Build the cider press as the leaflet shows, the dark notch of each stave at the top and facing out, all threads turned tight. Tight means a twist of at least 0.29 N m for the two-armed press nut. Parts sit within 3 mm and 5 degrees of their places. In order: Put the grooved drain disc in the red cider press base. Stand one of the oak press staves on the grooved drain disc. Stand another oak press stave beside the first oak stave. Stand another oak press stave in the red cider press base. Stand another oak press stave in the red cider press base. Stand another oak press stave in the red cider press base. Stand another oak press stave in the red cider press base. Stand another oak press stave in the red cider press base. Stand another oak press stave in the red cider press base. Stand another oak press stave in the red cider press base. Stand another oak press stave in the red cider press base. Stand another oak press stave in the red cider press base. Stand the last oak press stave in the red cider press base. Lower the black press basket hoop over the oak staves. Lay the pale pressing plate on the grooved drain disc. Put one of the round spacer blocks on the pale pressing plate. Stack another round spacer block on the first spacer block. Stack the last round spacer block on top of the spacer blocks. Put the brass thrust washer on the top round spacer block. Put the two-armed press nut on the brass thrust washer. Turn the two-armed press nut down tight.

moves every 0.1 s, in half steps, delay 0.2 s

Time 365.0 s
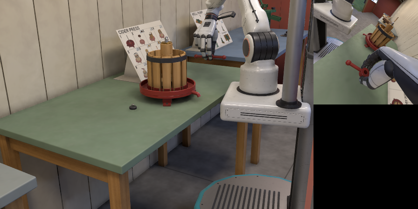C520 R565605730504600496450499413027t521540677i534589678m509589678r486560580l469559572e589510669

R438436420493486494500
R437436417493486496500
R437438415495486496500
R436438413497484497500
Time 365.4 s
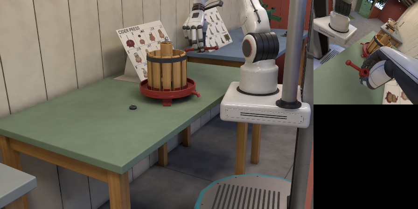C520 R551591714510599494460499409027t521540677i534589678m509589678r486560580l469559572e583501657

R440440414496484499500
R438440411498486501500
R440440412499488502500
R441440410499488502500
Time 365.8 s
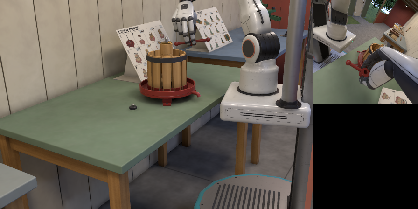C520 R537578696513599495471499404027t521540677i534589678m509589678r486560580l469559572e579494644

R443442409499486504500
R443442409500486506500
R446444407502488509500
R446446405499488510500
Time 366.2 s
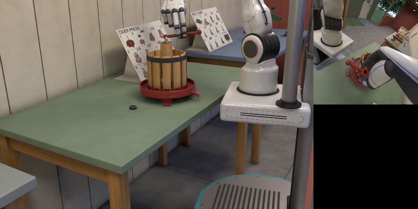C520 R524566677511599499481501402027t521540677i534589678m509589678r486560580l469559572e579489631

R448452406499490512500
R452464413497490512500
R460480428497492510500
R474504453496494507500
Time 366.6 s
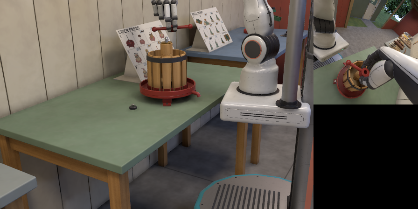C520 R512556657504600502490502401027t521540677i534589678m509589678r486560580l469559572e582486621

R488520476496498505500
R496518491
hold
hold
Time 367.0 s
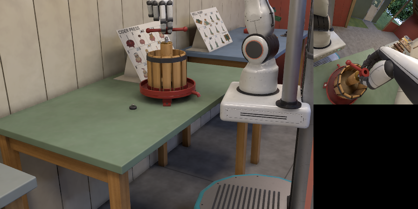C520 R507557648500600501494501400027t521540677i534589678m509589678r486560580l469559572e583485617

hold
hold
hold
R502496501
hold
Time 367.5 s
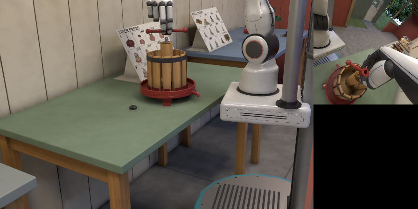C520 R507558648500600500494500400027t521540677i534589678m509589678r486560580l469559572e583485617

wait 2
R502500501
R500504500
R499506502
R499506502
R502504501
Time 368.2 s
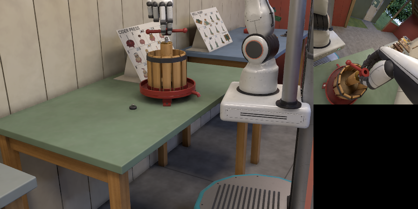C520 R506558648500600500493500400027t521540677i534589678m509589678r486560580l469559572e583485618

R502504499
R502506499
R502506499
R502506501
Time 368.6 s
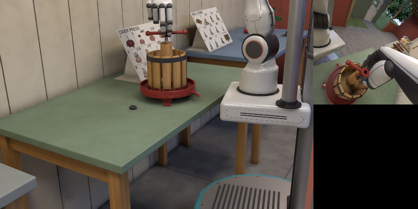C520 R506560648500600500493500400027t521540677i534589678m509589678r486560580l469559572e583485618

R502506501
R502496499
hold
hold
